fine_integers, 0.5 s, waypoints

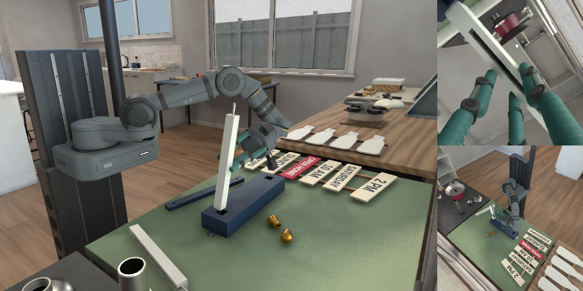R 476 147 186, 4 -99 -14, 99 5 -11, 38. Base. Camera 944 -416 489, -62 71 -32, 76 65 -2
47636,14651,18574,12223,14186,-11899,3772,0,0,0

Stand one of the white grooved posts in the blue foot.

48040,15237,17278,12261,14018,-11959,42,0,12,0
